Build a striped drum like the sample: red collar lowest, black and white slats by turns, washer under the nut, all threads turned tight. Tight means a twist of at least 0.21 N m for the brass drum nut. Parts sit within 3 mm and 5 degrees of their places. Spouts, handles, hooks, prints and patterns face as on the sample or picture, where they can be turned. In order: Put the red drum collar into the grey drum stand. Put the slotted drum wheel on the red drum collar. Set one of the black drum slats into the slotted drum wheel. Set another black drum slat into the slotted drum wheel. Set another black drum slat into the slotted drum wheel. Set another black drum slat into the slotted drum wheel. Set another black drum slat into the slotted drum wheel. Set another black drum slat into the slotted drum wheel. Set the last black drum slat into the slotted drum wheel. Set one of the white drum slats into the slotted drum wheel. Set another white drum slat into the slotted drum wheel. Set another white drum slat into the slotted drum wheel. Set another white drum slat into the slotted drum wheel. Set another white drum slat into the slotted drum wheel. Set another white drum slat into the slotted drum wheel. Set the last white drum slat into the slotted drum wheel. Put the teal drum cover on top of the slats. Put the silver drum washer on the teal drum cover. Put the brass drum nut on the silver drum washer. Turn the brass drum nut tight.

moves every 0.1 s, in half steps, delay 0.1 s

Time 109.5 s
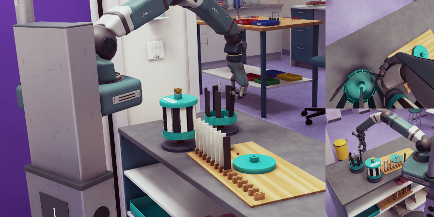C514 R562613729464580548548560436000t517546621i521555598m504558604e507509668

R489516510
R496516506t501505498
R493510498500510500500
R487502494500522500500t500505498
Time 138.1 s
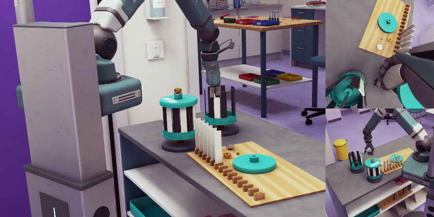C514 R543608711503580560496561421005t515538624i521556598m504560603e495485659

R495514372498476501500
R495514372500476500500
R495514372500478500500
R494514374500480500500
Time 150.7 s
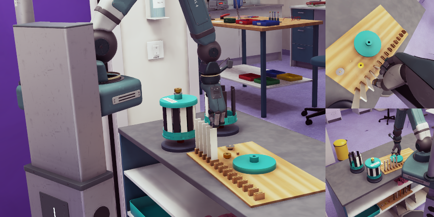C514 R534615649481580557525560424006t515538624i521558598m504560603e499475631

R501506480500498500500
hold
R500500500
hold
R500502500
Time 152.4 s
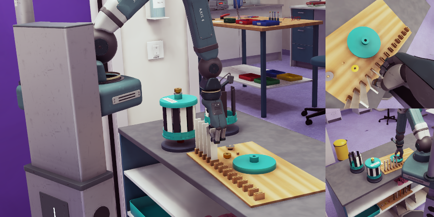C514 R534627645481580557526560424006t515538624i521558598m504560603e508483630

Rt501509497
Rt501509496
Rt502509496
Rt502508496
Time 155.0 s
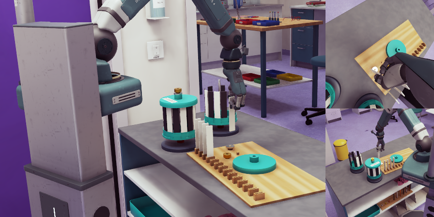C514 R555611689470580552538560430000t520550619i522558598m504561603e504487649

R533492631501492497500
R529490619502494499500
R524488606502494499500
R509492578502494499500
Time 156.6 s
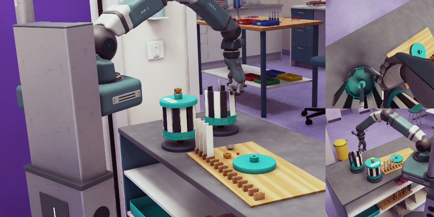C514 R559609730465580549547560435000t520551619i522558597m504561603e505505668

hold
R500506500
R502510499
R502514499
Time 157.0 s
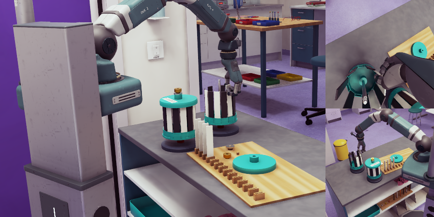C514 R557610732465580549547560435000t520551619i522558597m504561603e504505669

R502514499
R504516500
R504518500
R504518500
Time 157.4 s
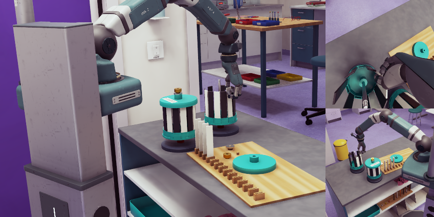C514 R557613732465580549547560435000t520550619i522558597m504561603e505508669

R502514499
R497508497500508500500
R490502495500520500500
R480498492500540500500
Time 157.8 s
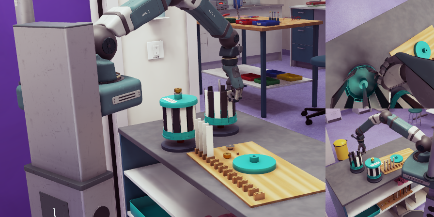C514 R558616732466580549546560434000t520550619i522558598m504561603e506509670

R472498489500556500500t502505498
R466500489500566500500t503505498
R463500492500570500500t504504498
R465500498498568501500
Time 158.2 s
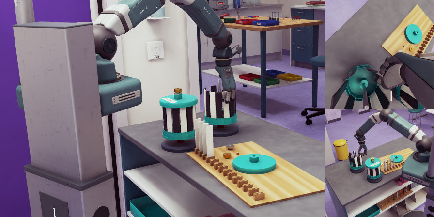C514 R553616730485580559520560423000t520550619i522558598m504561603e502504670

R469500503498562501500
R478500504500548500500t501504498
R484500504500532500500
hold
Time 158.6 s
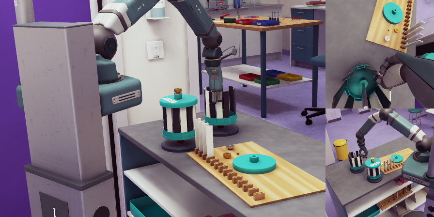C514 R548616730511580559486560422000t523550619i522558598m504561603e498500671

hold
hold
hold
hold
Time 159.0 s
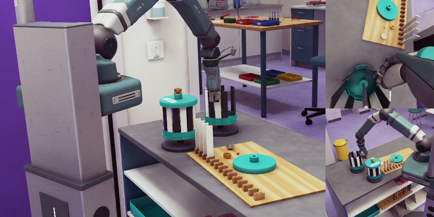C514 R547616730515580558480560423000t522550619i522558598m504561603e497500671

hold
hold
Rt497492504
hold
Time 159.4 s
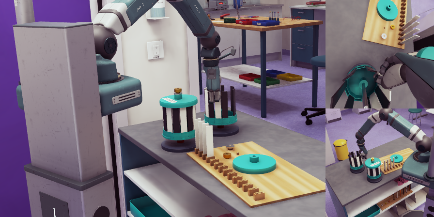C514 R547616730515580558481560422000t522550619i522558598m504561603e497500671

Rt496492503
Rt497492503
Rt497494502
Rt497496501
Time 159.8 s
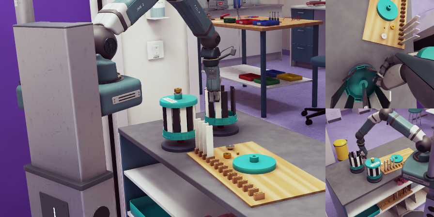C514 R547616730515580558481560422002t519542623i521557598m504560603e497500671

Rt498498501
Rt498500500
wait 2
R500486500
R500470500
R499456498
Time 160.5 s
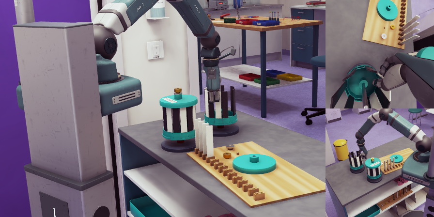C514 R547615730515580558481560422006t515538624i521557598m504560603e497499671

R504452492
R516454475500496500500
R527458452500490500500
R529466423500482500500
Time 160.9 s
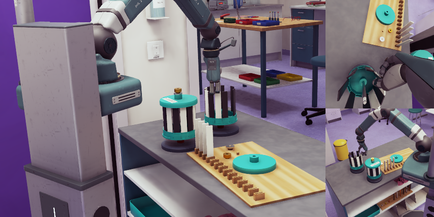C514 R548606728514580559481560422006t515538624i521557598m504560603e496494667

R522474402500476500500
R500488389500472500500
R477504385500470500500
R460516385498468501500
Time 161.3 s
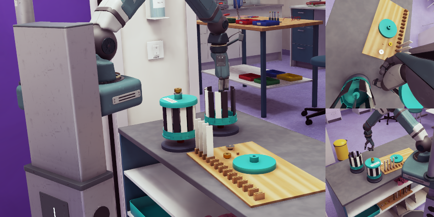C514 R552601710505580560494560421006t515538624i521557598m504560603e496485656

R454522387498470501500
R452528388498472501500
R456530386498474501500
R460532385498478501500
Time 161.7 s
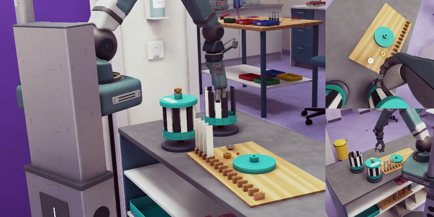C514 R542605686492580560511560421006t515538624i521557598m504560603e494477645

R464534385500480500500
R469536394500484500500
R474534407499486503500
R482530434499492503500
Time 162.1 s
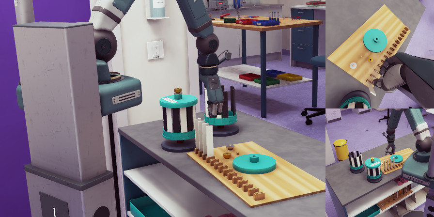C514 R534612663483580558523560424006t515538624i521557598m504560603e495474636

R489522459500496500500
R496512482
hold
hold
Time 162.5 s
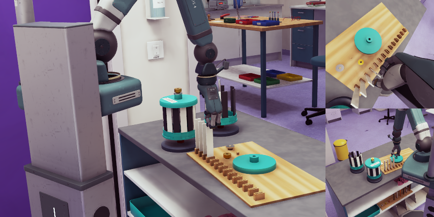C514 R532616653481580557526560424006t515538624i521557598m504560603e499475632

hold
R502512499
R501524497
R502536499
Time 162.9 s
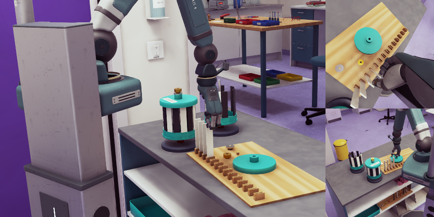C514 R532618652481580557526560424006t515538624i521557598m504560603e499476632

R501540502
R498538505
R498528505500498500500
R500516504
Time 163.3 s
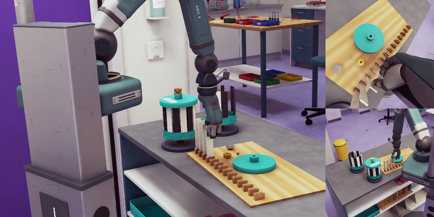C514 R532626653480580557526560424006t515538624i521557598m504560603e505481635

hold
hold
hold
Rt502509497
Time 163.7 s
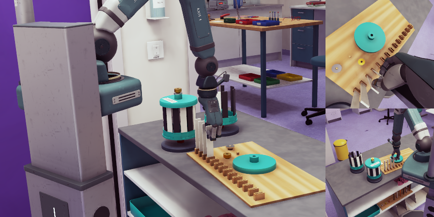C514 R532627653480580557526560425006t515538624i521557598m504560603e507483636

hold
Rt502509497
Rt502509496
Rt501509496
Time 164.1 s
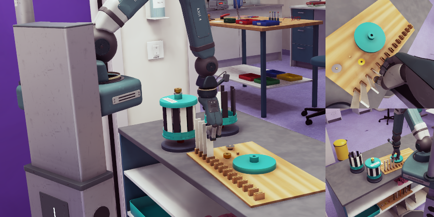C514 R532627653480580557526560425000t517546621i521557598m504560603e507483636

Rt501509496
Rt501508496
Rt501508496
hold
Rt501506497
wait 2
R500492500
R500480500
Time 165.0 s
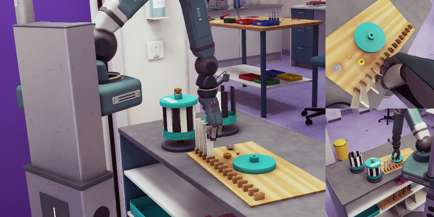C514 R532627653480580557526560425000t518551619i522558598m504561602e507483635

R503466501
R510458503
R532458505500502500500
R557464515500504500500t502505497
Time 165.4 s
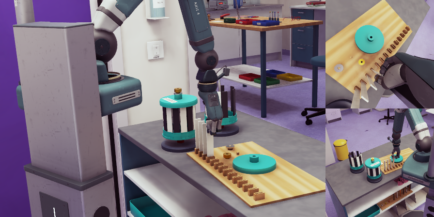C514 R532621654480580557526560425000t518551619i522558598m504561603e502479634

R568470541500498500500t503505498
R564474570500492500500t504505498
R555478597500484500500
R547484615500482500500t502506497
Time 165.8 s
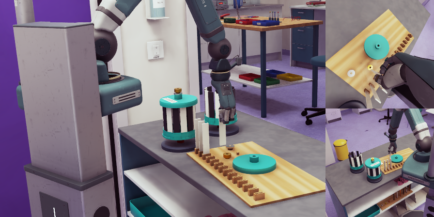C514 R545614661479580557527560425000t519550619i522558598m504561603e502479636

R539488622500480500500t500506497
R533488624500480500500
R529488626502482499500
R527488626501484497500
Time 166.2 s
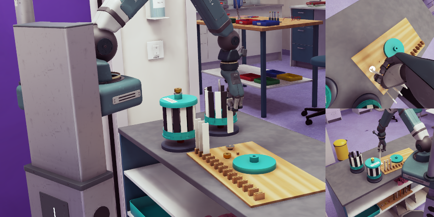C514 R553611686471580553537560429000t520550619i522558598m504561603e504485647

R529490624502486499500
R532490622500486500500
R532490616500488500500
R529490607502490499500
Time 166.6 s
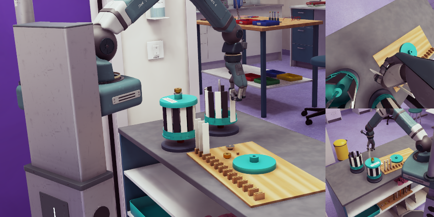C514 R559609711465580549545560434000t520551619i522558598m504561603e505496659

R514494578501494497500
R501500549501496497500
R495502521
hold
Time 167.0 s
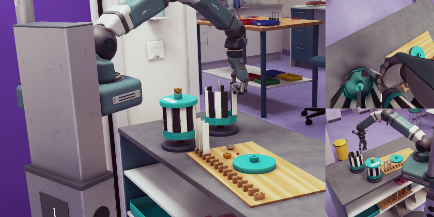C514 R562608728463580547548560436000t520551619i522558598m504561603e507506667

R500500500
hold
R500500500500498500500
R494500502
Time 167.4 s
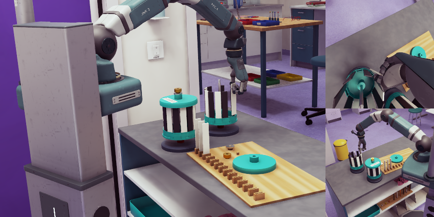C514 R562608729463580548549560437000t520551619i522558598m504561603e506507667

R491502503500498500500
R488502507500498500500
R488504507500498500500
R491504503500498500500
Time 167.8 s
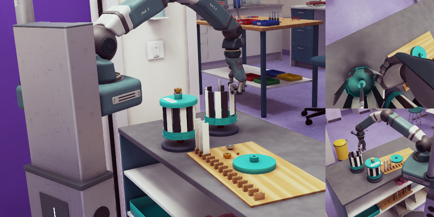C514 R560609730462580547550560438000t520551619i522558598m504561603e506506668

R496504501
R500506500
R502510499
R500512500
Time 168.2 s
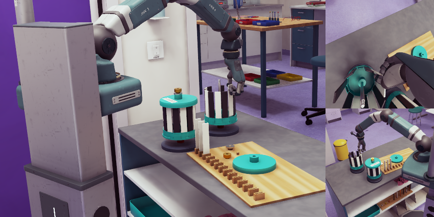C514 R559610731462580547550560438000t520551619i522558598m504561603e505506668

R501514502
R500516506
R499518509
R498516505
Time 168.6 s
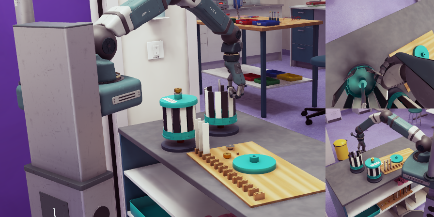C514 R559613731462580547550560438000t520551619i522558598m504561602e506509669

R498514501500502500500
R494508496502510499500
R489502493502522499500
R479498489500542500500
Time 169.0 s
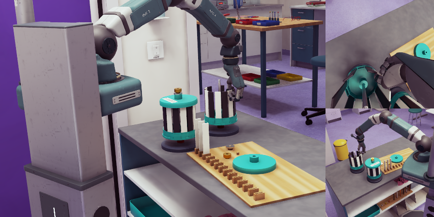C514 R558615731464580549547560436000t520551619i522558598m504561603e506510670

R470498488500560500500
R464498490500570500500
R461500493500572500500
R463500497500572500500
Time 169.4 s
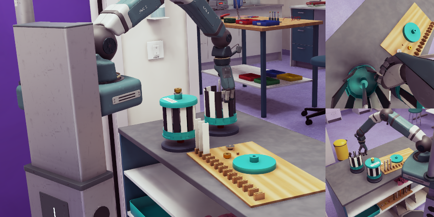C514 R553615730488580559517560422000t520551619i522558598m504561603e502503669

R467500502500568500500
R475500503498552501500
R484500504498532501500
R492500503500516500500
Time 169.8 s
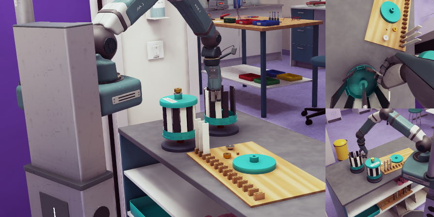C514 R547615730513580559483560422000t520551619i522558598m504561603e498499671

hold
hold
hold
hold
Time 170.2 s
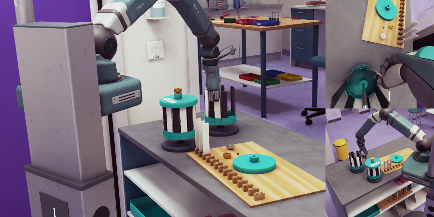C514 R547615730516580558480560423000t520551619i522558598m504561603e497499671

hold
hold
Rt498491503
hold
Rt497491503
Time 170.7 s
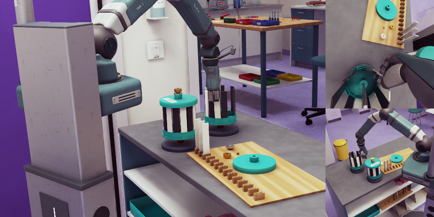C514 R547615730516580558480560423000t520550620i522558598m504561603e497499671

Rt497491503i500501500
Rt497495502i500501500m500501500
hold
Rt499499501
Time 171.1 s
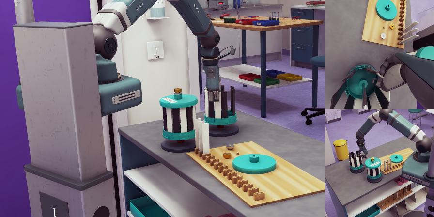C514 R547615730516580558480560423004t517540623i522558598m504560603e497499671

hold
hold
hold
hold
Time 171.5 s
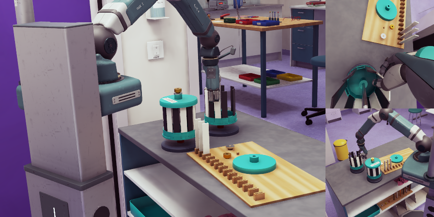C514 R547615730516580558480560423007t516537624i522558598m504561603e497499671

hold
R500484500
R499470498
R501456497
